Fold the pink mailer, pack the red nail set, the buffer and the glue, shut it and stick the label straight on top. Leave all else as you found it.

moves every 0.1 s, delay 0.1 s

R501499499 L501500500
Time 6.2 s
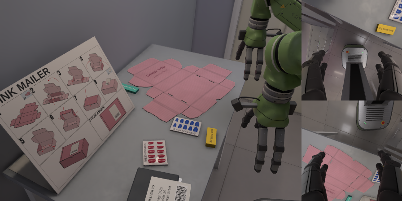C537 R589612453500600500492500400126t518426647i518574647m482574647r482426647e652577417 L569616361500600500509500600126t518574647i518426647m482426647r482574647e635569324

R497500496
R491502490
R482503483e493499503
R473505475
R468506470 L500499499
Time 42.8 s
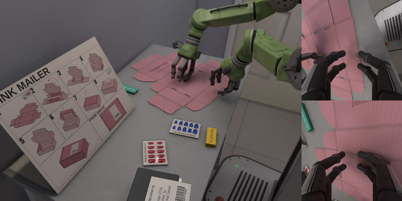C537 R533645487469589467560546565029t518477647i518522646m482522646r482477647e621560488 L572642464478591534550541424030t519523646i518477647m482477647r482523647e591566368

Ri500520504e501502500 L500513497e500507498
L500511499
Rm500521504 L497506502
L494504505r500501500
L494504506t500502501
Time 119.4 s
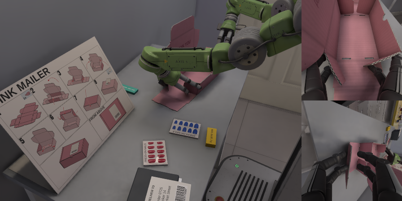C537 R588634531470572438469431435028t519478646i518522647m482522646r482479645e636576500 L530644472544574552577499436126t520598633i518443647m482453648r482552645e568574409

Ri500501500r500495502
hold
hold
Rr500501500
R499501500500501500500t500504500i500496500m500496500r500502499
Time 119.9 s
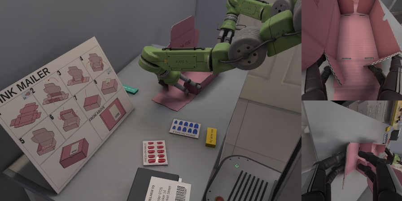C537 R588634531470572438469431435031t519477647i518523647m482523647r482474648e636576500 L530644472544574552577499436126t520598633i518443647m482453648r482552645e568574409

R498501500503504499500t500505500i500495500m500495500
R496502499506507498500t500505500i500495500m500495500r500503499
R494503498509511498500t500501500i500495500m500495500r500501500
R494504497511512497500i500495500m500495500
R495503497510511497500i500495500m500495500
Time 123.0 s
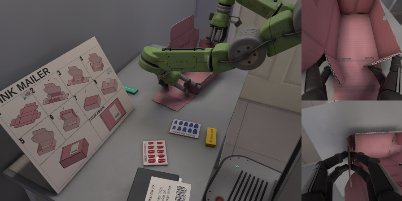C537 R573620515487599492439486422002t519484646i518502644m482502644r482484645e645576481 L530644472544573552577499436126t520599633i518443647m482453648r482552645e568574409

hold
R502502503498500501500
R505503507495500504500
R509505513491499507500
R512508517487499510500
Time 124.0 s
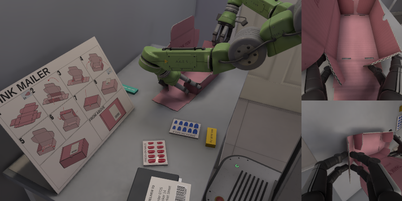C537 R581623527465583457448445434002t519484645i518502644m482502644r482484645e641575488 L530644473544574552577499436126t520598633i518443647m482453648r482552645e568574409

R507501521485500503500t500500501
R510507522488500502500r500502500
R513515522492501502500i500508501m500508501r500501501
R513523518495501502500i500512502m500512502
R510528513497500502500t500501501i500512502m500512502r500500502
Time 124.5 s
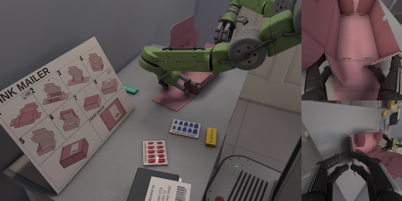C537 R587629538460571441452430448008t519484646i518508645m482508645r482485645e637573503 L530644473544574552577499436126t520598633i518443647m482453648r482552645e568574409

R502529504498500502500
R495528494497501503500i500504501r500500501
R489523486497501503500
R485517481497501502500m500501500
R485511480498500501500
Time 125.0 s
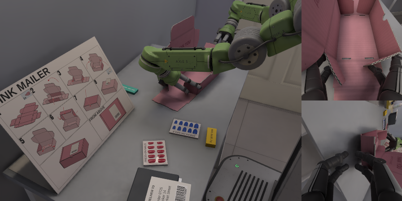C537 R584642534457565437455424453015t519485647i518515646m482515646r482484647e636578505 L530644473544574552577499436126t520598633i518443647m482453648r482552645e568574409

R485504481
R486499482
R487496483i500501500
R489495486
R491494490
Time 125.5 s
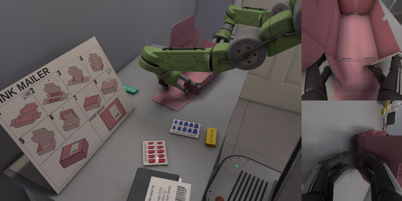C537 R577641525457564437456424453014t519485647i518515646m482516646r482484647e636579498 L530644473544574552577499436126t520598633i518443647m482453648r482552645e568574409

R495496495
R498499498i500502501
hold
hold
R497497498t500496500i500506500m500504500r500496500
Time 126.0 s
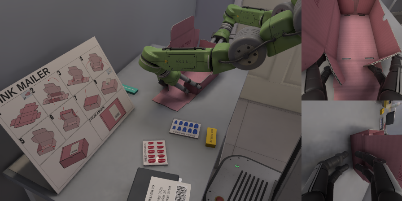C537 R576640524456564437456424453015t519485647i518516647m482516646r482484647e637579497 L530644473544574552577499436126t520598633i518443647m482453648r482552645e568574409

R494494495t500493500i500509500m500506500r500494500
R492491492i500510500r500494500
R490489490500499500500i500509500
R488489488i500508501
R489492486502500499500i500506501
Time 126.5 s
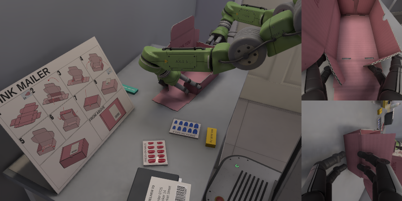C537 R572635519457564437456424452030t519478647i518524646m482521646r482478647e637579494 L530644473544574552577499436126t520598633i518443647m482453648r482552645e568574409

R489495486506500496500
R489498485509499493500m500504502
R490501486513499492500i500510504m500508503
R491503487514499491500i500514506m500513505
R493505489512499492500i500518507m500517506
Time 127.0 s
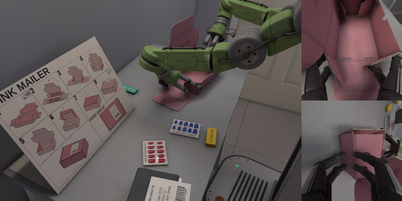C537 R568633515466580451449440438019t519478647i518512642m482509642r482478647e639578488 L530644473544574551577499436126t520598633i518443647m482453648r482552645e568574410

R494507490509499494500i500521508m500521507
Ri500524508m500524508
R495509492501500499500i500526509m500527508
Ri500528509m500530509
Ri500528508m500533509
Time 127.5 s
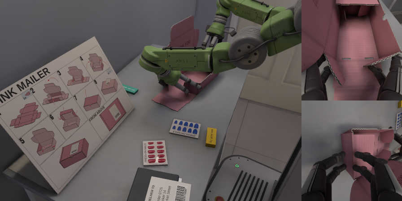C537 R568633515470586458446448433037t519478647i518531650m482508640r482478647e640578486 L530644472544574551577499436126t520598633i518442647m482453648r482552645e568574409

R496508493i500511501m500537510
Ri500497499m500541510
Ri500485497m500544510
Ri500483496m500546509
Ri500484496m500548509
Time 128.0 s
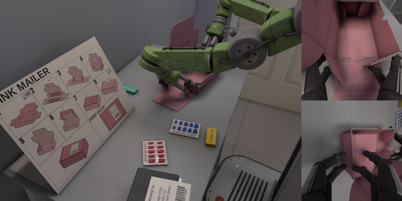C537 R568633515469586459446448433037t519478647i518530649m482508640r482478647e640578486 L530644472544574551577499436126t520598633i518442647m482453648r482552645e568574409

Ri500487496m500549508
Ri500490497m500551508
Ri500492498m500552507
Rm500553507
Rm500555506
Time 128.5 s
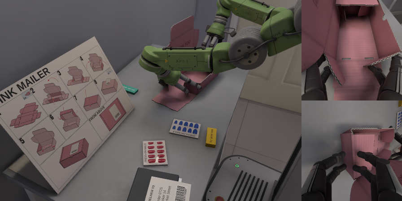C537 R568633515469586459446448434027t519478647i518521646m482509641r482478647e640578486 L530644472544574551577499436126t520598633i518442647m482453648r482552645e568574409

hold
hold
hold
R496506492497498500500t500498500i500498500m500556505r500498500
R496505493494498501500t500493500i500505500m500562502r500492500
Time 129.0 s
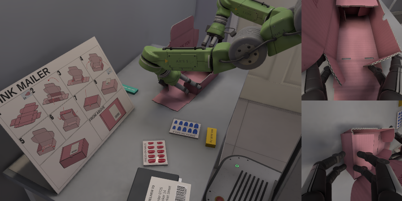C537 R568633514469585457446447435026t519477647i518519645m482536649r482478647e640578486 L530644472544574552577499436126t520598633i518442647m482453648r482552645e568574409

R498503498492499503500t500493500i500510501m500517499
R501498504489500506500i500511501m500478500
R502497505488500507500i500509501m500468501 Lt499499501
R502496504489501507500i500506501m500476500 Lt499494505
R501497503491501505500i500504501m500488499 Lt498489508
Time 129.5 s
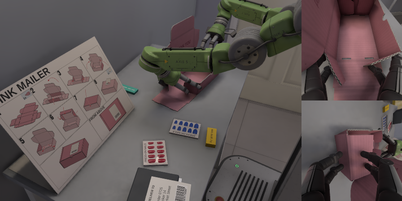C537 R568632514460571442453430446045t519470647i518531646m482536647r482470647e638578489 L530644473544574552577499436126t519599633i518443647m482453648r482552645e568574409

R500498502494500503500i500501500m500493499 Lt499486510
R500500501497500501500i500498500m500495499
Lt501491506
Rm500497500 Lt503497502
hold
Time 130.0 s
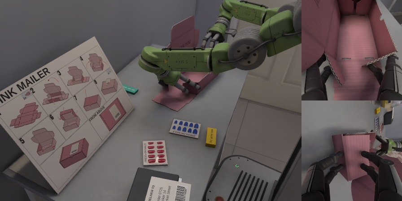C537 R568631515458567438455426450044t519470647i518531647m482530646r482470647e638578491 L530644472544573552577499436126t518593637i518443647m482453648r482552646e568574409

hold
R499502500t500502500i500499500m500497500r500501500
R499503500t500505500i500495500m500494500r500505500
R499504499501500499500t500505500
R499505499502500498500t500499500i500495500r500505500
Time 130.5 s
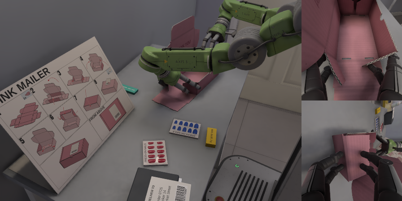C537 R568632514458567439455426450037t519474647i518527647m482527647r482473647e638578491 L530644472544573552577499436126t519593637i518443647m482453648r482552646e568574409

R498505498503500498500i500495500m500495500r500505500
R498505498504500498500t500508498i500491497m500489497r500509497
R498505498507499495500i500492498m500490497
R497504497511499493500t500508498i500495498
R497504496513499492500r500503499
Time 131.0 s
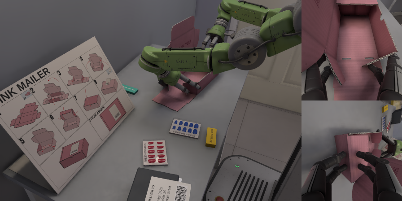C537 R567634513464577447450436441022t519480645i518519645m482522646r482481645e639578488 L530644472544573552577499436126t519594637i518443647m482453648r482552646e568574409

R498504496513500492500
R498505498509500495500
R499507499505500497500
hold
hold
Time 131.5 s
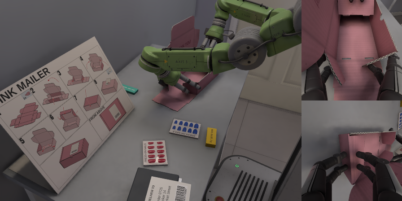C537 R567636513471586459445450433021t519481644i518518644m482520645r482483644e640578486 L530644472544573552577499436126t519593637i518443647m482453648r482552646e568574410

hold
R499505499
R500507499501500499500
R500509499504500498500m500498500
R499510499506500496500
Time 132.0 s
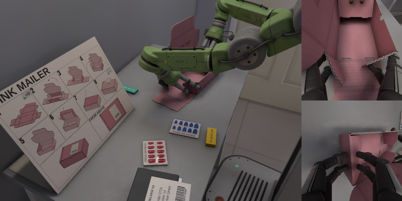C537 R567637513472588461445452432020t519481644i518518644m482519645r482483644e641579485 L530644472544573552577499436126t519594637i518443647m482453648r482552646e568574409

R499509498510500495500
R498507497513500494500t500501500i500497500m500497500r500502500
R498507496514500493500t500502500i500496499m500496499r500503500
R498507497513500493500t500503499i500494498m500494498r500504499
R499507497510500494500t500504499i500494498m500494498r500506498
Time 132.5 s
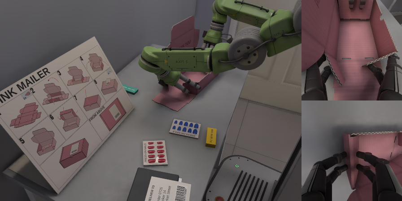C537 R566640512483597482441476423019t519482644i518517644m482517644r482483644e642579483 L530644472544573552577499436126t519593637i518443647m482453648r482552646e568574410

R499506498507500496500t500503500i500497500m500497500r500505499
R499506498t500501500i500500501m500501501r500503500
Rt500500501i500502502m500503502r500501501
Rt500498500i500503501m500505501r500499501
Rt500497501i500504501m500505501r500497501
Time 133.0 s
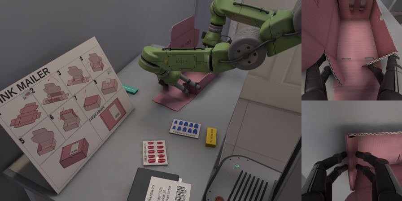C537 R566641512486598489440483422020t519481645i518518645m482518645r482482645e643579482 L530644472544573552577499436126t519593637i518443647m482453648r482552646e568574410

Ri500504501m500505501r500497501
Rt499500500i500500501m500501500r500500501
Rt500504499i500493499m500492498r500506499
Rt500509497i500486495m500485495r500513495
Rt500515494i500478490m500478491r500522490
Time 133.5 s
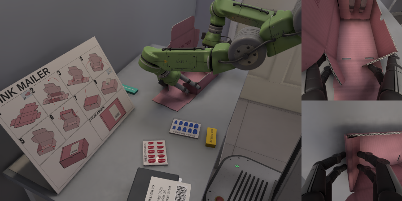C537 R566641512486598489440483422021t519481645i518518645m482518645r482482645e643579482 L530644472544573552577499436126t519594637i518443647m482453648r482552646e568574409

R500501501t500515494i500480491r500522490
Rt500518493i500481492m500481492r500525489
R500500501i500481492r500525489
R500500501t500518493i500479491m500480492r500526488
R500499502t500518492i500477489m500477490r500526487
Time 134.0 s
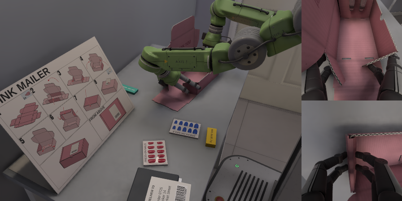C537 R567641512486598489440483422014t518485644i518515644m482515644r482485644e643579482 L530644472544573552577499436126t519594637i518443647m482453648r482552646e568574409

R501499502t500518491i500475488m500476489r500527486
R501500503498500501500t500519491i500473487m500474487r500527485
R502500504494499504500i500472486m500473487r500528485
R502501504490499507500t500519490i500471485m500472486r500528484
R502501505487500509500
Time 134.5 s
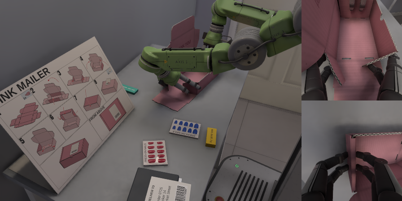C537 R567641513481596480442472423013t519487644i518516645m482516645r482487644e643580482 L530644472544573552577499436126t519594637i518443647m482453648r482552646e568574409

R502500505485500510500
R502501504484499510500
R501502503484499510500
R501502502484500510500t500514493r500525487
R500502502485500509500r500524488
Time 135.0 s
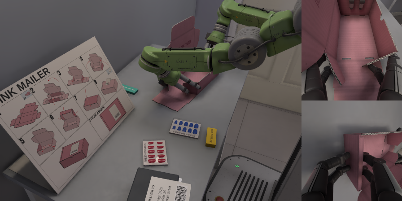C537 R568642514464582455450442435006t519491642i518512645m482513645r482489641e641580485 L530644473544573552577499436126t519594637i518443647m482453648r482552646e568574409

R500502501488499507500t500513494i500473483m500473485
R499501500493499504500t500512494i500471482m500471483r500523489
R499500499496500502500i500471482m500470482r500523490
R499500499
hold
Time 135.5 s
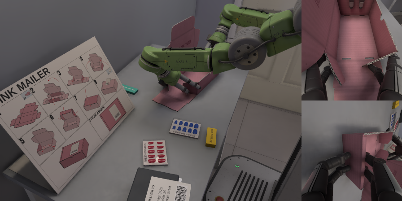C537 R568642514459575449454434441007t519491642i518514645m482515646r482489641e640580487 L530644473544573552577499436126t519594637i518443647m482453648r482552646e568574409

hold
R499502499
R499503499t500511495i500470481r500522491
R499506499
R498508499496499501500
R498511499m500469481r500521493
R498513498496500501500t500512495i500471483m500470483r500522491
R498515498
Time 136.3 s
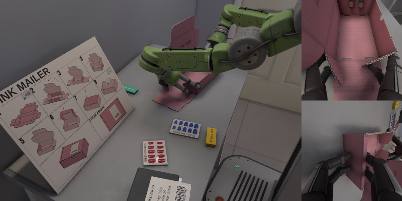C537 R568643514458574448455433441006t519493640i518516646m482516646r482492639e640581488 L530644472544573552577499436126t519593637i518442647m482452648r482551646e568574410

R498517497
R497518496497500501500
R497518496t500507498m500467482r500517494 Lt500504497
R497518495496500500500 Lt500506495
R497518495 Lt500508493
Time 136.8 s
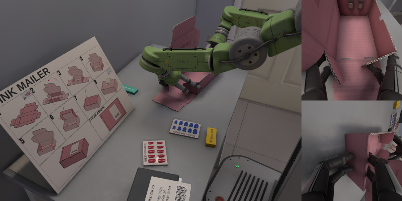C537 R568644515457574448456432441006t519497638i518519645m482520645r482496637e639581489 L530644472544574552577499436126t519595636i518442647m482452648r482551646e568574410

Lt500503497
Lt500500501
hold
Lt500498502
Rt500503500i500473489m500473489r500511497
R497516494t500501500i500490497m500490497r500504499
R497514494498501499500t500499500i500500501m500500501r500500501
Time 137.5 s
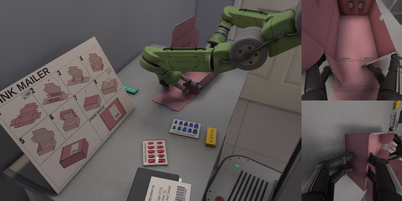C537 R568644515458573447456432441007t519498637i518521645m482521645r482497637e639581489 L530644472543574552577499436126t519597634i518442647m482452648r482551645e568574410

R497511494500500498500t500498501i500500501m500500501r500498501
R497507494501500497500t500497501i500499500m500499500
R497502494502500497500t500497501i500499499m500499499r500496503
R497499495503500497500t500489504i500503499m500503499r500490505 Li500507501
R497497495505500496500t500479508i500508500m500508500r500480509 Li500508501
